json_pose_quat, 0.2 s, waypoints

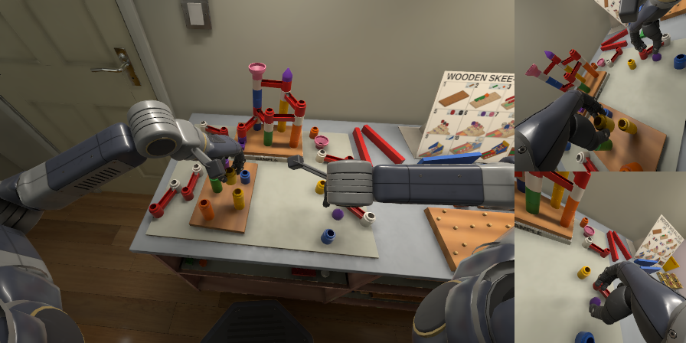R 393 -212 926, 0 -1 -100, 82 -58 1, 35, tips 15 22 125, 24 72 125, 6 72 126, -10 40 66, -21 39 59. L 438 50 981, 0 0 -100, -71 71 0, 23, tips 16 -29 124, 23 -67 125, 5 -67 125, -10 -43 56, -22 -42 51. Base. Camera 109 -4 1401, 62 -3 -78, -5 -100 0
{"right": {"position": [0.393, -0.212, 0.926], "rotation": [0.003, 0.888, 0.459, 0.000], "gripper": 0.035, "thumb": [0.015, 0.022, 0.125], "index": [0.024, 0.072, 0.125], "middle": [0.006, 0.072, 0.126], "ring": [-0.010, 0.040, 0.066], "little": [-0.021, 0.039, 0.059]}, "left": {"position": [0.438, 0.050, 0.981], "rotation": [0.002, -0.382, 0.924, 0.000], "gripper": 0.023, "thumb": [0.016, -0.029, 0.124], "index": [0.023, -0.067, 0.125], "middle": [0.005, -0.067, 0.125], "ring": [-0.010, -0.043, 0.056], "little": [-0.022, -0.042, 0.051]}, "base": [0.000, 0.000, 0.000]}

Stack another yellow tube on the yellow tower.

{"right": {"position": [0.394, -0.254, 0.917], "rotation": [0.003, 0.922, 0.388, -0.001], "thumb": [0.015, 0.022, 0.124], "index": [0.024, 0.071, 0.125], "middle": [0.006, 0.072, 0.125], "ring": [-0.010, 0.041, 0.066]}, "left": {"position": [0.425, 0.037, 0.980], "rotation": [0.000, -0.382, 0.924, -0.001], "gripper": 0.008, "thumb": [0.019, -0.059, 0.113], "index": [0.021, -0.051, 0.120], "middle": [0.005, -0.053, 0.120], "ring": [-0.010, -0.043, 0.055], "little": [-0.021, -0.041, 0.051]}}
